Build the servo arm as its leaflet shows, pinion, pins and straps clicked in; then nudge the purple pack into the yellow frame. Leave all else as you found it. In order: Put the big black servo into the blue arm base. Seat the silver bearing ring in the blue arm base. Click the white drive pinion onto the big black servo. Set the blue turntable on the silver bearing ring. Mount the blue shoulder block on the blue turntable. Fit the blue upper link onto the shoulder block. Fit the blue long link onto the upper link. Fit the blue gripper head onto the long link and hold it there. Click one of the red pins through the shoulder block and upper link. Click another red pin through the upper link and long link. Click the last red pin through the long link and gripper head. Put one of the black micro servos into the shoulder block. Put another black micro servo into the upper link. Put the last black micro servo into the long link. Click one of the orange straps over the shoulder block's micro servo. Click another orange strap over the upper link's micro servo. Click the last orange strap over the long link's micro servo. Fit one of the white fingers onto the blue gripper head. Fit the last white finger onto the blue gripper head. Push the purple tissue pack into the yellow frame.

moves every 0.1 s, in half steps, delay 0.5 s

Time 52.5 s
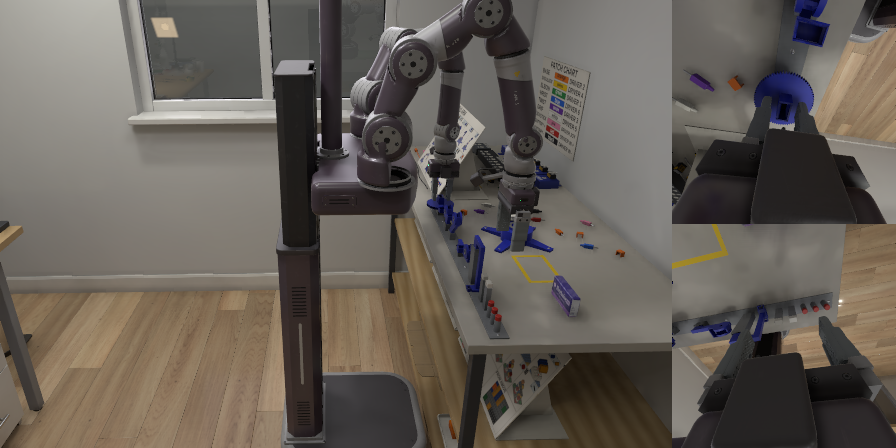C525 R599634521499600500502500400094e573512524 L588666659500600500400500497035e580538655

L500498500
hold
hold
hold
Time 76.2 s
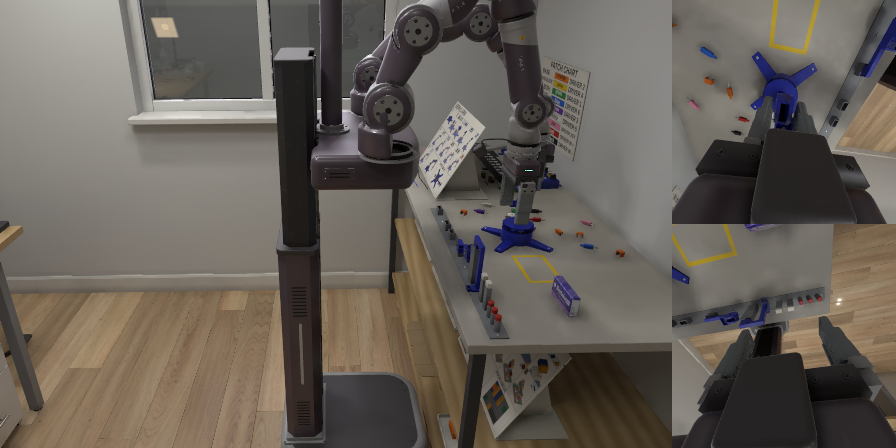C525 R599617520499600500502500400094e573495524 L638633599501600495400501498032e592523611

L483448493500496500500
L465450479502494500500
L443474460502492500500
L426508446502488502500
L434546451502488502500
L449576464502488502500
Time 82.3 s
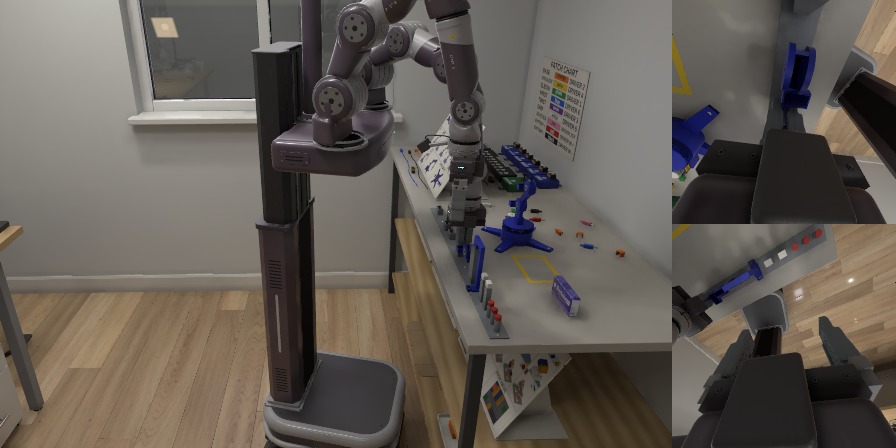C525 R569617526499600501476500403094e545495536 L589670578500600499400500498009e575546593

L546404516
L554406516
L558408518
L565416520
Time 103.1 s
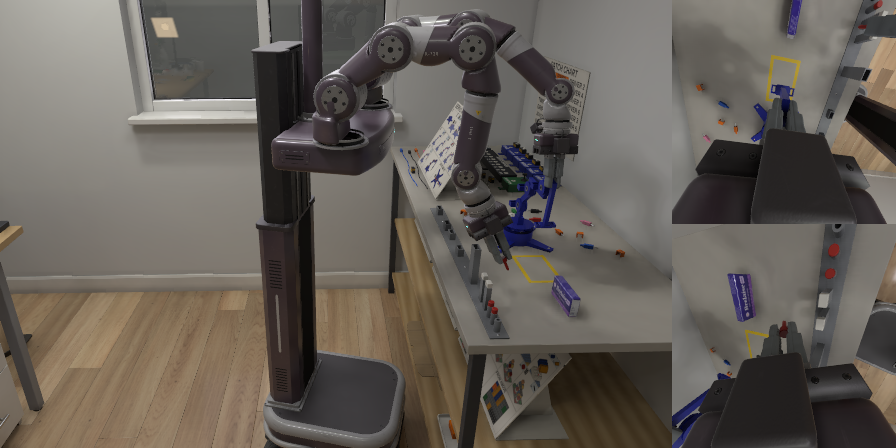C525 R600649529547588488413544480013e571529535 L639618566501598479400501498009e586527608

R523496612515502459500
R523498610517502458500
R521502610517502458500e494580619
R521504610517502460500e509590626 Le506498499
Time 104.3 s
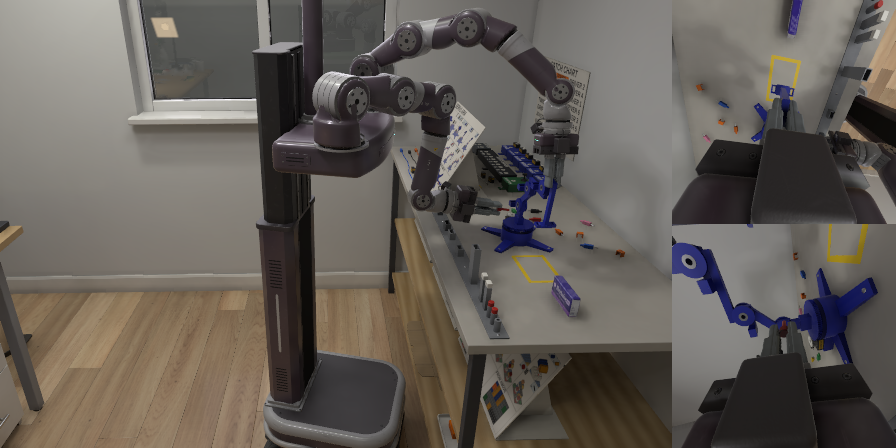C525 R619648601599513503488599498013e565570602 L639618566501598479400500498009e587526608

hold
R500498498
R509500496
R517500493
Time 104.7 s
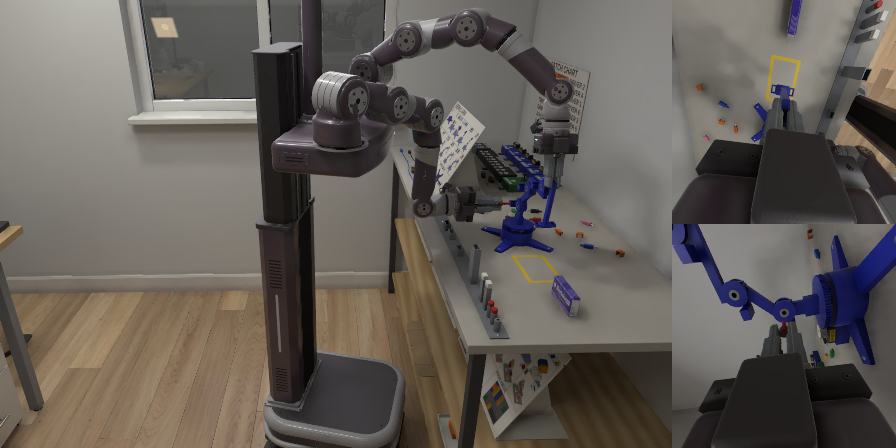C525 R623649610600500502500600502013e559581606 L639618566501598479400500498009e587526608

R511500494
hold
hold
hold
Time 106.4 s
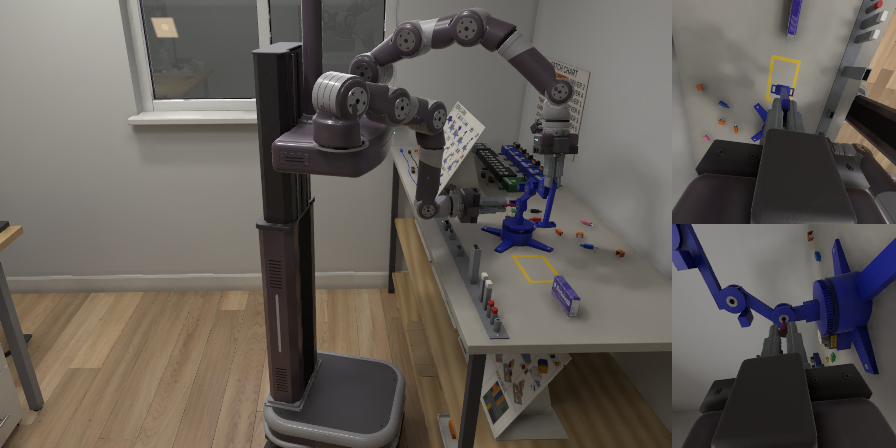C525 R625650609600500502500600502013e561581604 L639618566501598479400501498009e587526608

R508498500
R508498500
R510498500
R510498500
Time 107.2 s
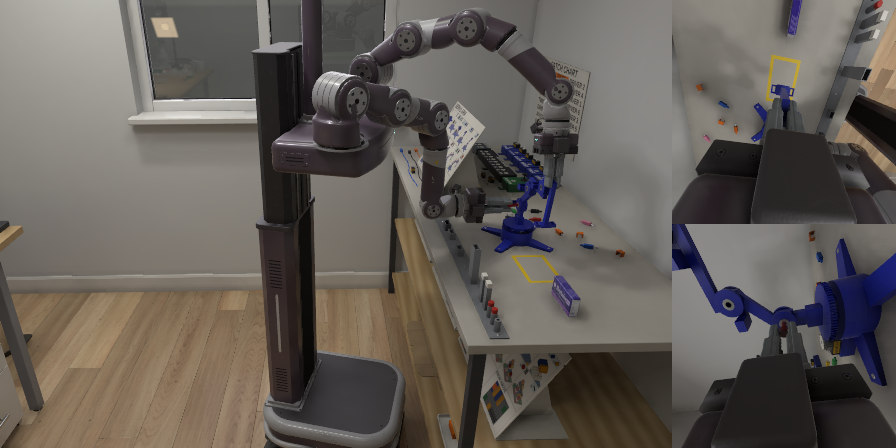C525 R630649609600500502500600501013e562582602 L639618566501598479400501498009e587526608

R514498499
R518498501
R516498501
R512498500
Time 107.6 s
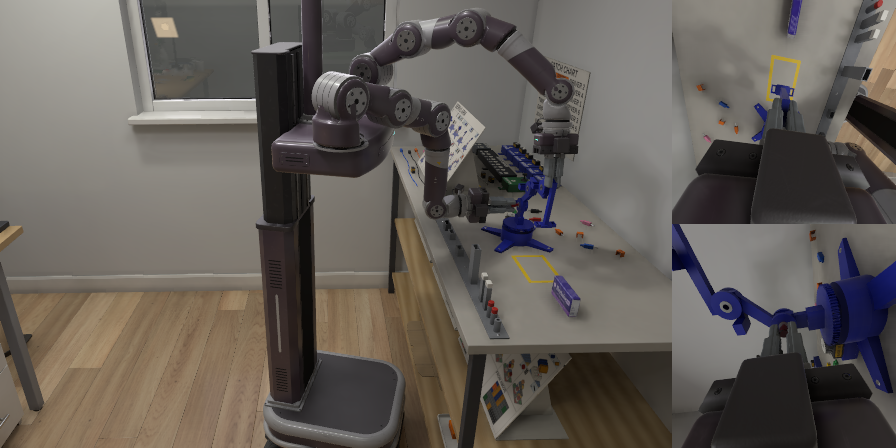C525 R632649609600500502500600501013e563582601 L639618566501598479400501498009e587526608

R512498500
hold
R508498500
R504498499
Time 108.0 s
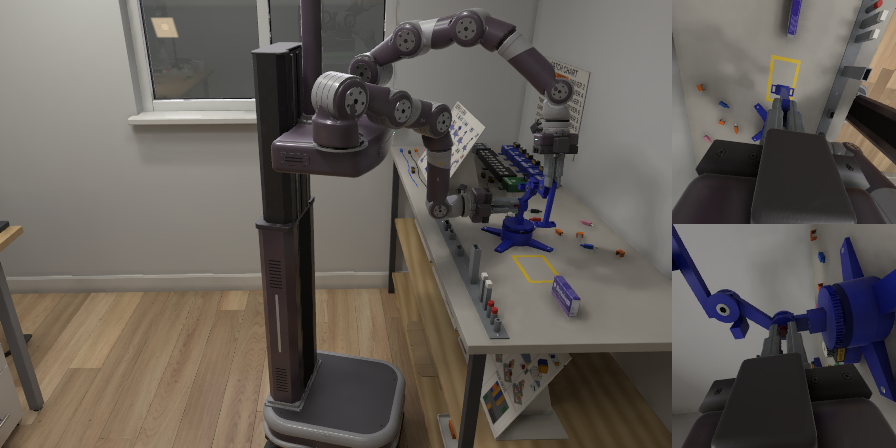C525 R634650609600500502500600501013e564583600 L639618566501598479400501498009e587526608

R498498500
R494498499
R494498499
hold
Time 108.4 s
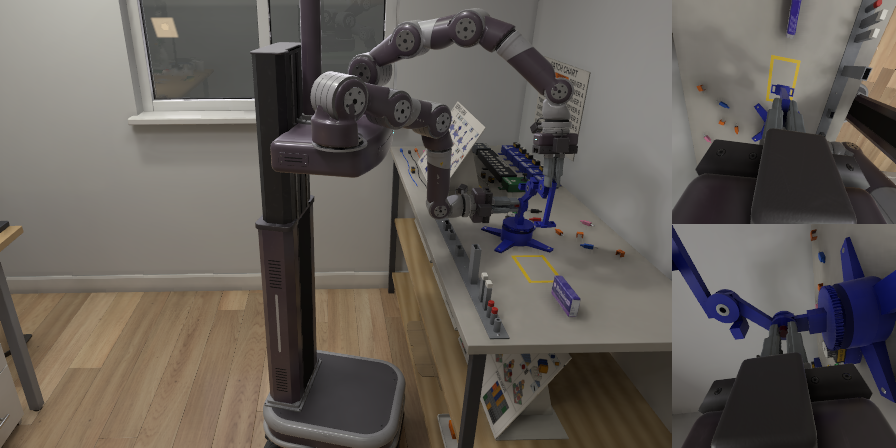C525 R634649609600500502499600501013e564583600 L639618566501598479400501498009e587526608

hold
R496498501500502500513
hold
hold
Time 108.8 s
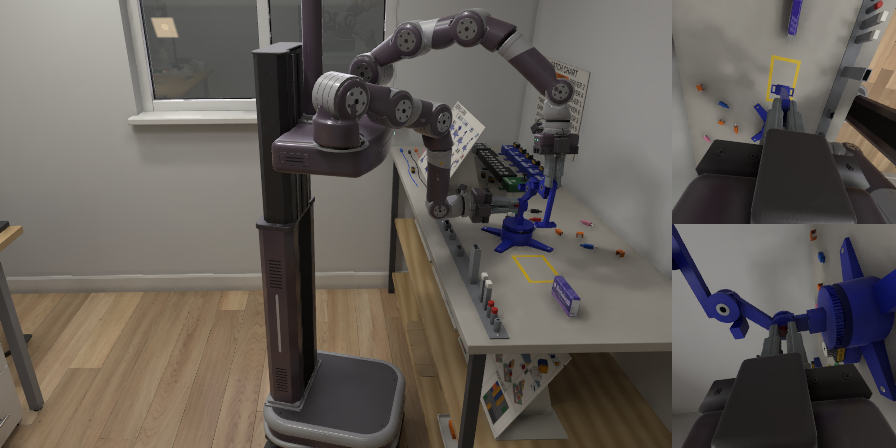C525 R634650609600501502499600502013e564582600 L639618566501598479400500498009e587526608

hold
hold
hold
R475498499
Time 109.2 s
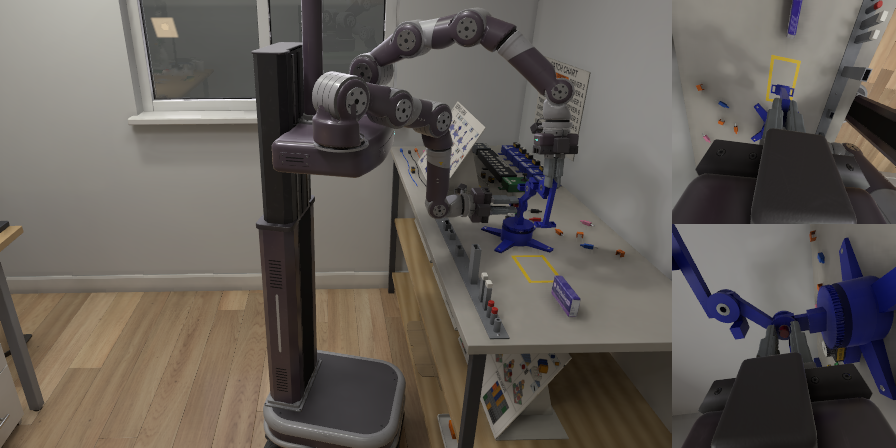C525 R634650609600501501499600502026e563582600 L639618566501598479400501498009e587526608

R454498492500498502503
R447498469495496515500
R451500442489492528500
R465500419486492535500
R476498403485494537500
R479496396483494538500
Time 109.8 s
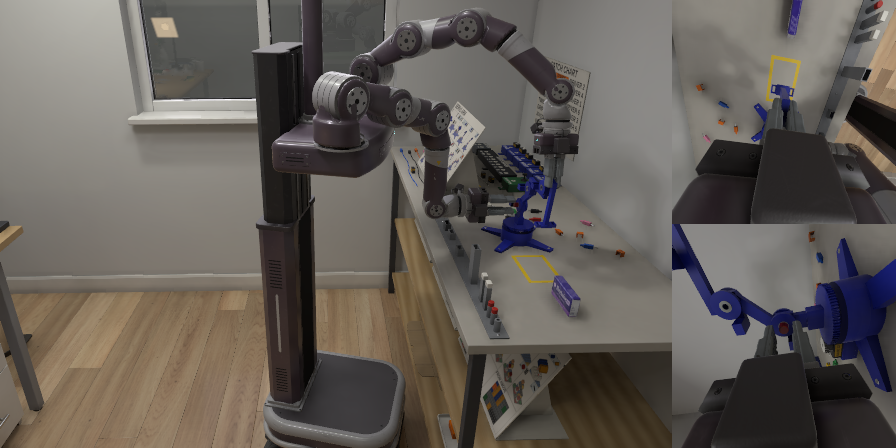C525 R629650608600502502498600502029e562581602 L639618566501598479400500498009e587526608

R477498397483496538500
R475498397483496538500
R473498397483496538500
R472500395483496538500
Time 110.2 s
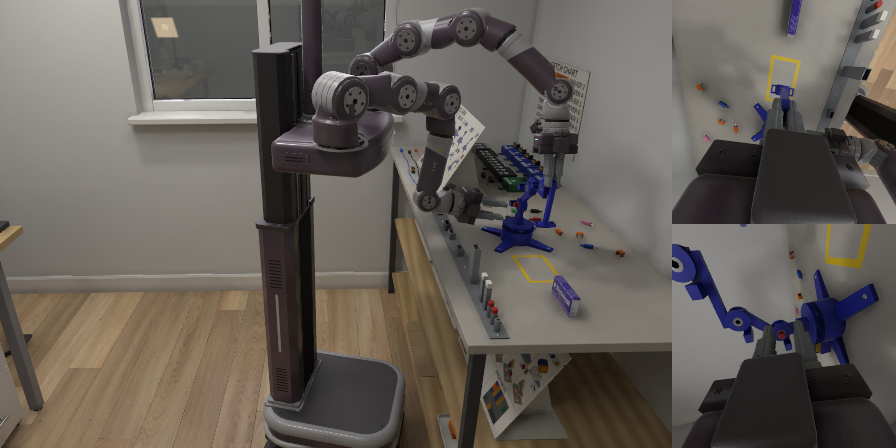C525 R620649592596527506473596491029e571566594 L639618566501598479400501498009e587526608

R470502396483496540500
R468504394485502541500
R464504393485508541500
R462502395488514543500
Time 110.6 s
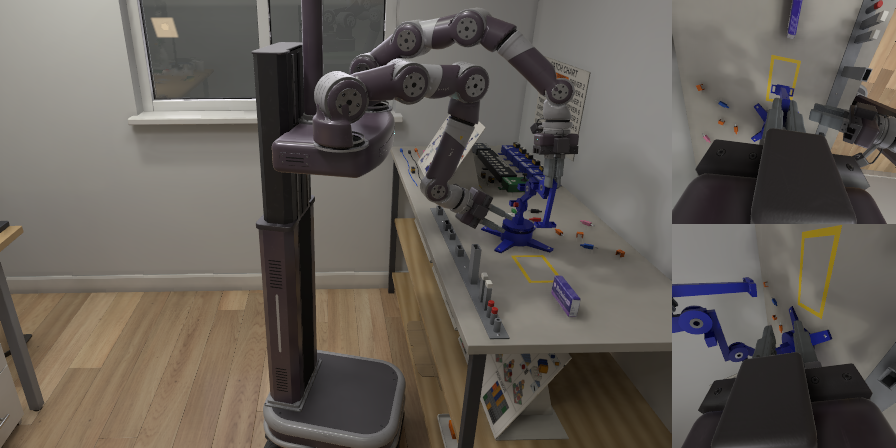C525 R614649570584554505448583479029e580551572 L639618566501598479400501498009e587526608

R462502395494516544500
R462502397498518543500
R462502397500518543500
R461502399504516542500
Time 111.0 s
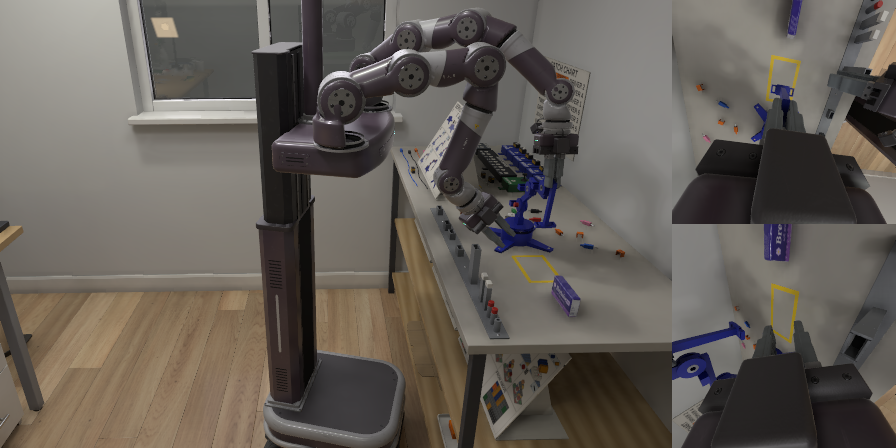C525 R607650547564577497426561471029e580538549 L639618565501598479400501498009e587526608

R461504401508514541500
R462514405512514541500
R464524417515512536500
R475532444513510524500
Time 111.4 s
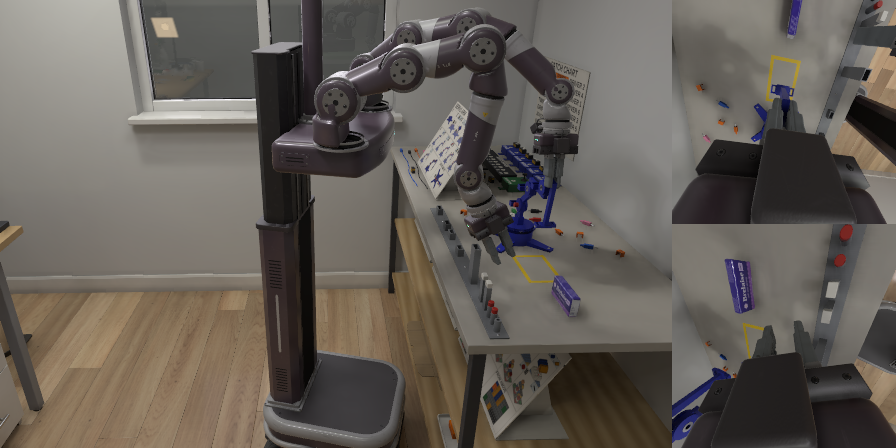C525 R600651527539591490409537479029e576530536 L639618566501598479400501498009e587526608

R485536472507506515500
R492524491501502508500
hold
hold
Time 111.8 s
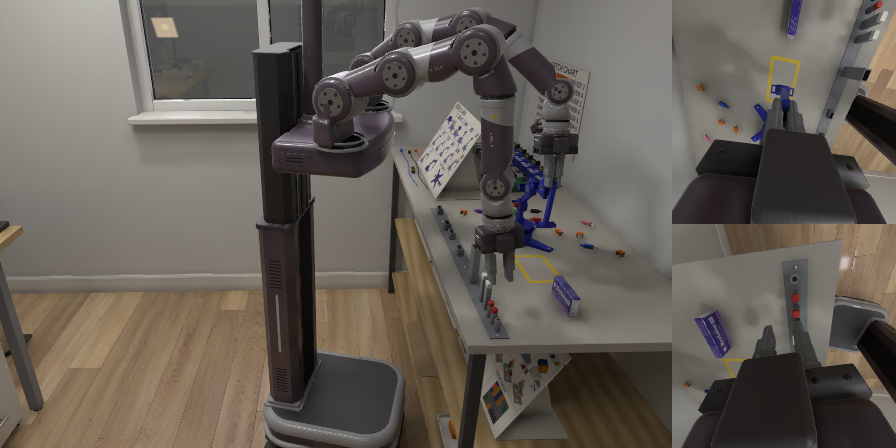C525 R592654507509599495401509491029e571529521 L639618565501598479400501498009e587526608

hold
hold
hold
hold
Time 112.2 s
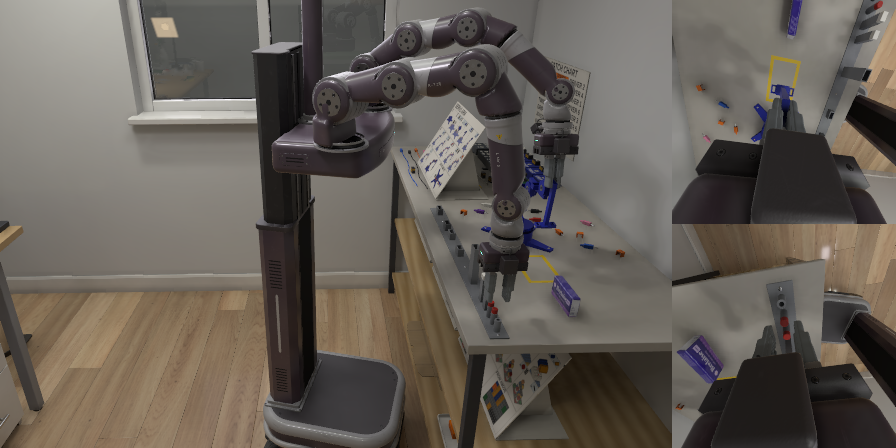C525 R590661501499600501400499495029e570537513 L639618565501598479400501498009e587526608

R499498504
hold
hold
hold
R498516502500504500500
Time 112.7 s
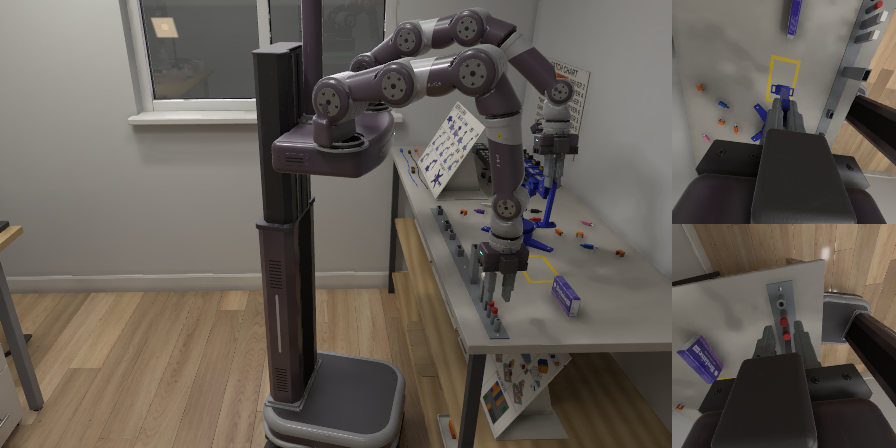C525 R590661501500600501400500495029e570537514 L639618565501598479400501498009e587526608

R498534502500506500500
R498536502
R498530502
R498516502
hold
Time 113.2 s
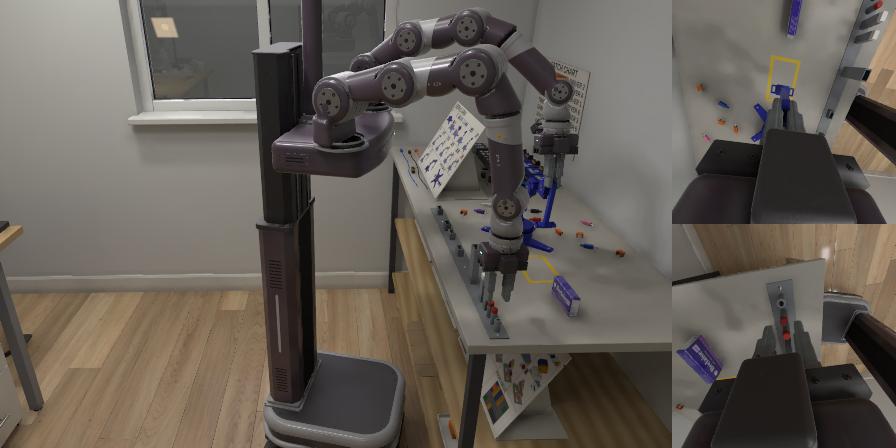C525 R590661501500600501400500495029e570539514 L639618565501598479400501498009e587526608

hold
hold
hold
R498498500500500500471
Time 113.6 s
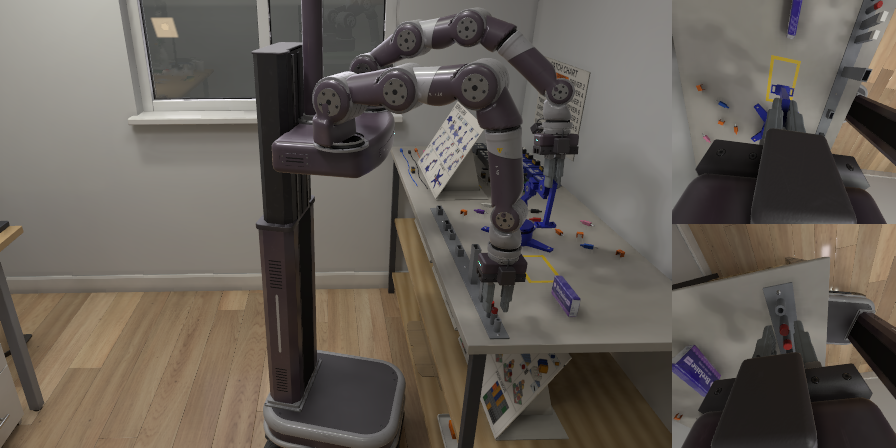C525 R589669502499600501400499498029e571545513 L639618565501598479400501498009e587526608

hold
R498498502
hold
hold
hold
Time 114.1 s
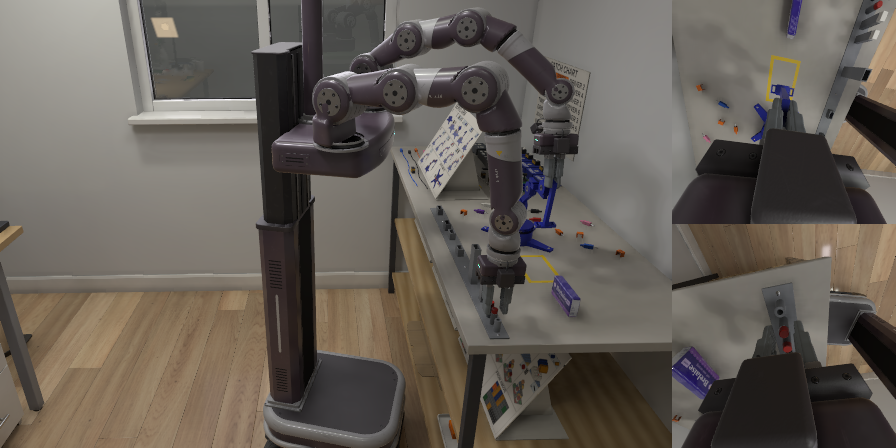C525 R589669502499600501400500498029e571545513 L639618565501598479400501498009e587526608

R498478502
R501456504498500498500
R505440515494496491500
R512436532488492482500
R522450561486492470500
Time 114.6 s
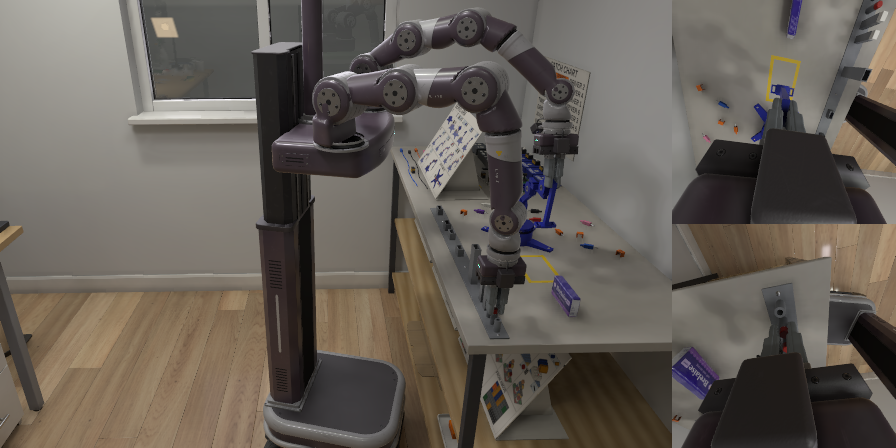C525 R589669502499600501400499498013e571545513 L639618565501598479400501498009e587526608

R531468588486492460500
R533474602490490455500
R534474606494488454500
R534476606497488454500
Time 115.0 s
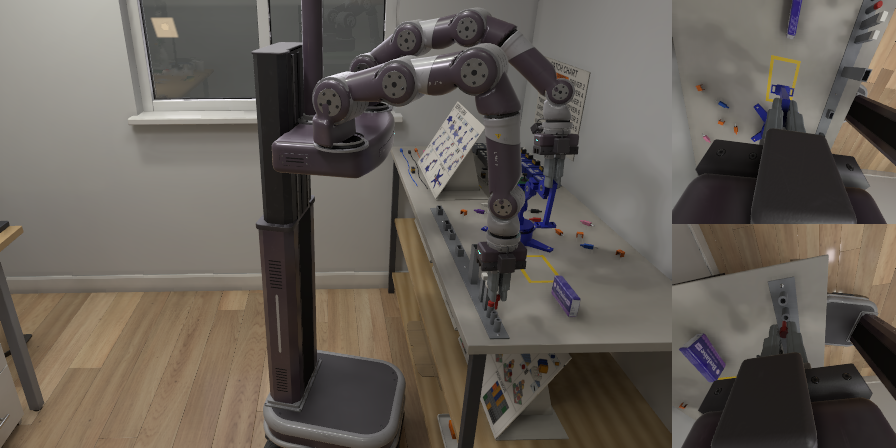C525 R591659503505600497400505495013e570537515 L639618565501598479400501498009e587526608

R534476606501488451500e532530575 Le502504500
R532474606505492450500e532542584 Le502506500
R530474604509500451500
R530476604511502451500
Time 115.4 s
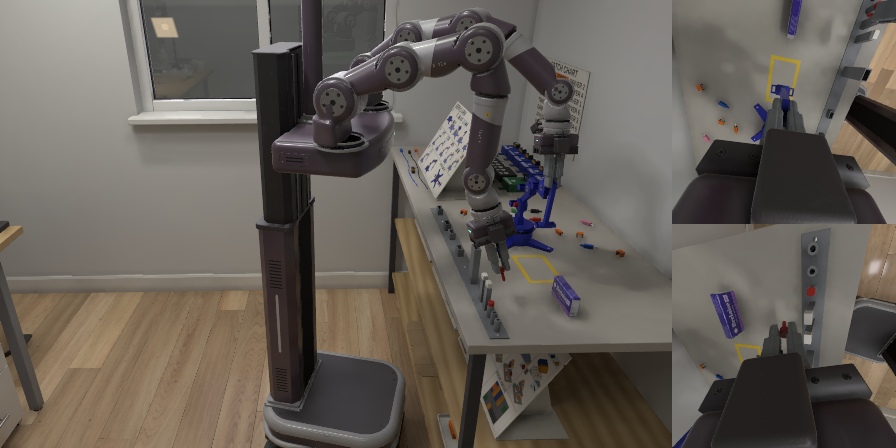C525 R598651525538592488408536486013e574529533 L639618565501598479400501498009e587526608

R530474604511502451500
R528474605513502451500
R528472605513500451500
R526472605516498452500
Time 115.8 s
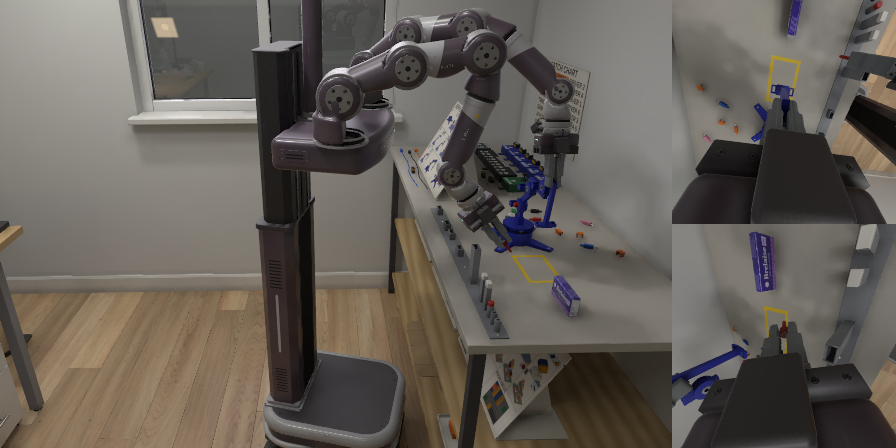C525 R606646547568573492427566483013e580536553 L639618565501598479400500498009e587526608

R523472603516498452500
R523470601516498452500
R522472596516498456500
R523478571512498467500
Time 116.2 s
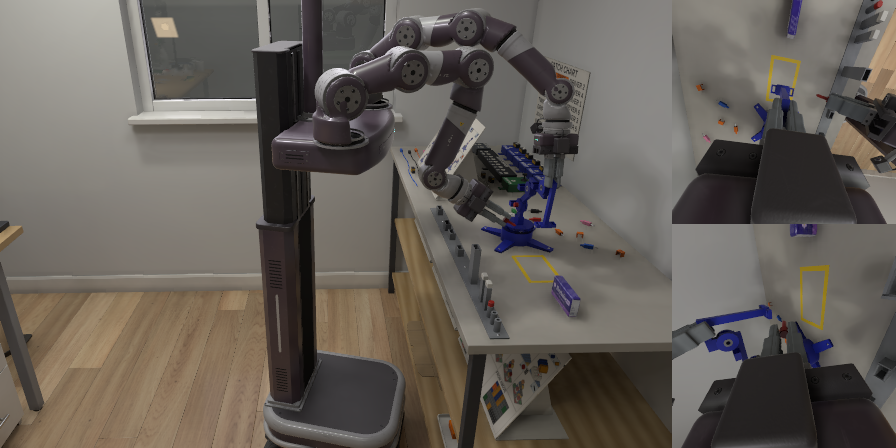C525 R612641567587548496452587490013e579545572 L639618566501598479400501498009e587526608

R526486540506498479500
R517494515
R505498503502500498500
hold
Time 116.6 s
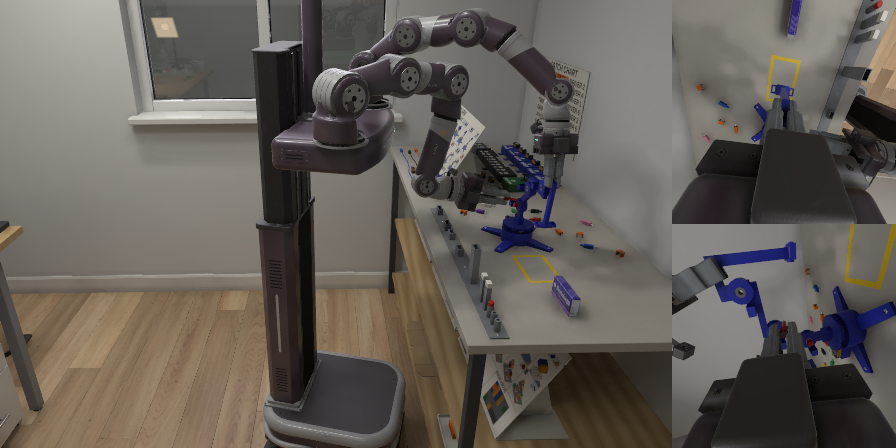C525 R620634592599511501489599501013e568560597 L639618566501598479400501498009e587526608

hold
hold
hold
R500500498
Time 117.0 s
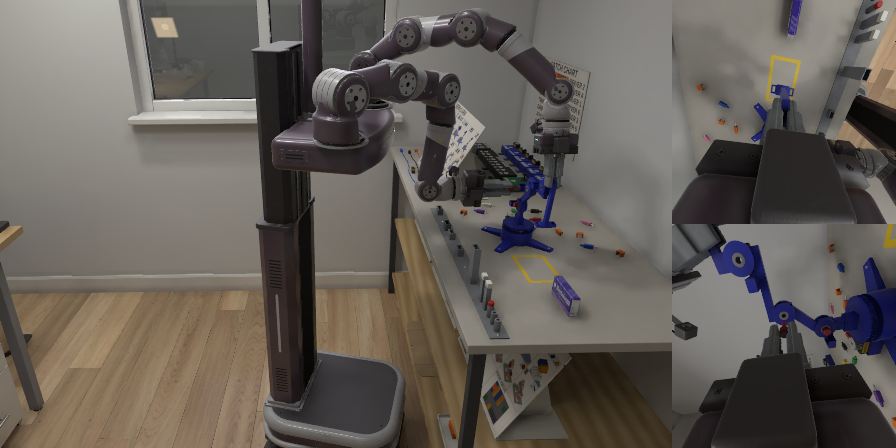C525 R624632597600501502499600504013e567563599 L639618566501598479400501498009e587526608

R499500496
hold
hold
hold
R500498500
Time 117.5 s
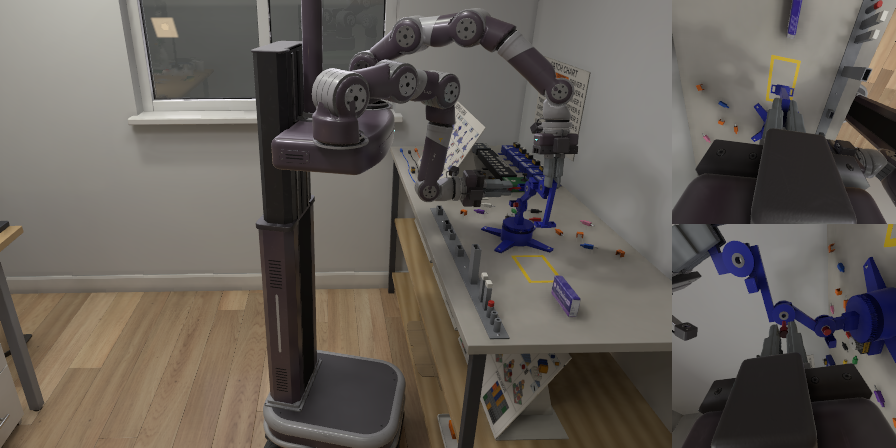C525 R623632597600501501499600505013e567563599 L639618566501598479400501498009e587526608

R504498499
R508496499
R510496498
R510498500
R508498500
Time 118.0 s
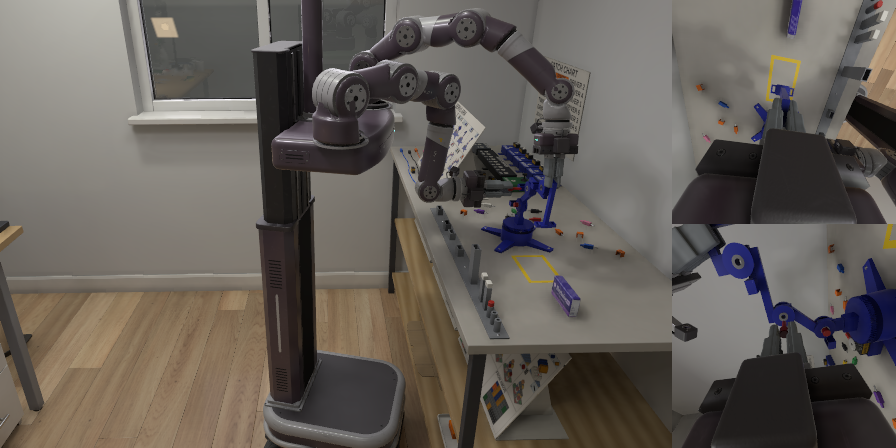C525 R624632597600501501499600505013e567563599 L639618566501598479400501498009e587526608

R508498500
R508498500
R508498500
R508498500
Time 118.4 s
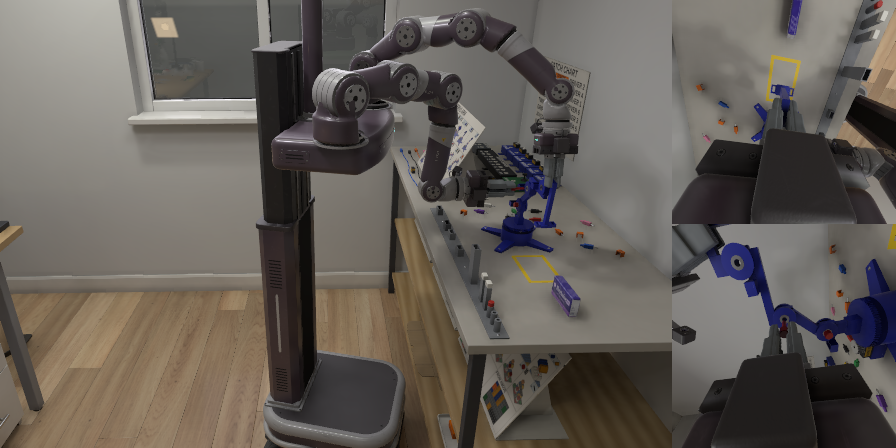C525 R626632597600501501499600504013e568563598 L639618566501598479400501498009e587526608

R510498500
R510498498
R510498500
R510498500
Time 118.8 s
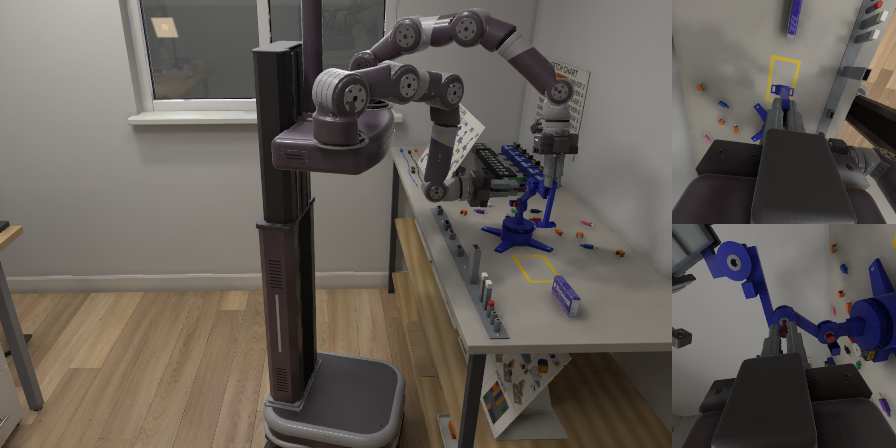C525 R629632597600501501499600505013e569563597 L639618566501598479400501498009e587526608

R510498500 L498498500500500500500
R510498500
R512498500
R514498499
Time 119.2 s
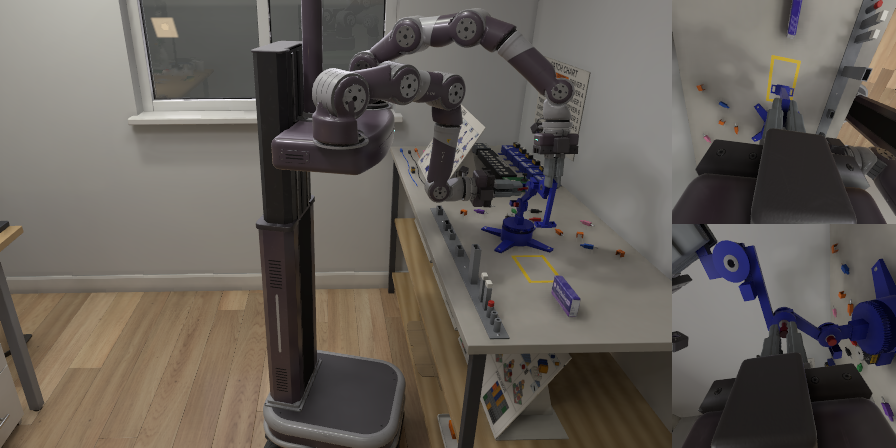C525 R631632597600501502499600504013e570563596 L639618566501598479400501498009e587526608

R514498501
R514498501
R513498502
R510498500
